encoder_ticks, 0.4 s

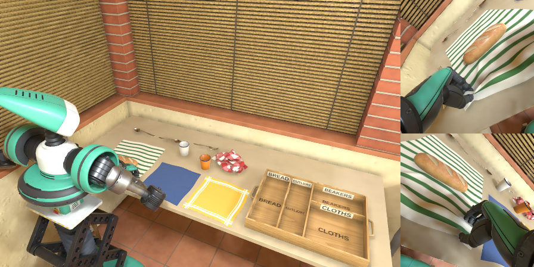R joints 34 33 -71 122 3 -90 75, 370 -29 815, 0 0 -100, 100 -3 0, 33, tips 15 21 124, 21 70 126, 4 68 125, -12 65 122, -28 66 109. L joints -7 58 -23 133 14 -64 54, 368 220 815, 1 0 -100, -100 2 -1, 0, tips 15 -35 124, 22 -49 125, 4 -49 125, -13 -47 122, -28 -49 109. Torso joints 283. Base. Camera -555 -961 1915, 76 37 -54, 44 -90 -1
2438,2419,1244,3441,2078,1023,2905,33,15,21,124,21,70,126,4,68,125,-12,65,122,-28,66,109,1963,2713,1789,3566,2209,1323,2657,0,15,-35,124,22,-49,125,4,-49,125,-13,-47,122,-28,-49,109,283,0,0,2048

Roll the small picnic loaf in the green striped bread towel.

2436,2418,1242,3434,2080,1025,2904,18,15,29,124,21,61,126,4,60,125,-12,55,122,-28,58,109,1962,2711,1786,3560,2205,1327,2657,0,16,-44,122,21,-43,123,4,-48,125,-13,-47,122,-28,-49,109,283,0,0,2048
